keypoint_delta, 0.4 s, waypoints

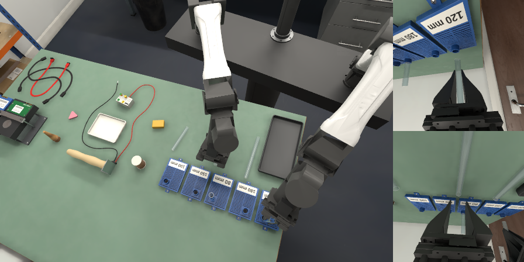R -5 683 221, -18 87 -46, 93 -1 -36, 33. L 126 656 36, -47 65 -59, 79 1 -62, 13. Camera 731, -9 90 42, 99 10 0

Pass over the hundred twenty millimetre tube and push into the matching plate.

R500500500499499499499500499 L500501500494502506502502500
